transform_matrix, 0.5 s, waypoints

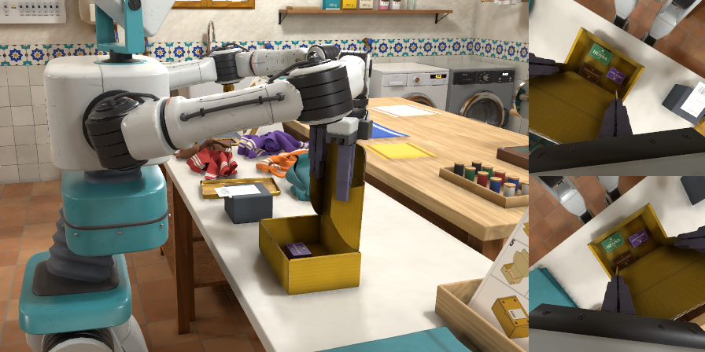R 491 -109 196, -3 1 -100, 68 73 -1, 2. L 497 53 196, -3 0 -100, -60 80 2, 2. Base. Camera 0 -1149 578, 28 91 -29, 96 -29 1
right matrix: -0.733 0.680 -0.028 0.491 0.680 0.733 0.008 -0.109 0.026 -0.013 -1.000 0.196; gripper: 0.002
left matrix: -0.797 -0.603 -0.028 0.497 -0.603 0.798 -0.001 0.053 0.023 0.017 -1.000 0.196; gripper: 0.002
base: 0.000 0.000 0.000

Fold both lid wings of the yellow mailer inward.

right matrix: -0.999 0.020 -0.028 0.484 0.020 1.000 -0.002 -0.138 0.028 -0.003 -1.000 0.196; gripper: 0.000
left matrix: -0.996 0.081 -0.023 0.493 0.081 0.997 0.010 0.083 0.024 0.008 -1.000 0.196; gripper: 0.000
